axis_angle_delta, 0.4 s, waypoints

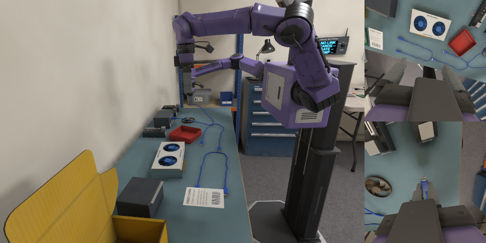R 523 -485 71, -1 1 -100, -19 -98 -1, 16. L 534 187 341, 0 0 -100, 0 -100 0, 94. Base. Camera 525 965 507, 5 -93 -37, -100 -3 -6

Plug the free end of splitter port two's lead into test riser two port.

right position: 2.3 -3.0 -1.7; rotation: -0.18 0.01 0.98 3.1; gripper: 0.0
left position: 0.0 0.0 0.0
base: 0.0 0.0 0.0
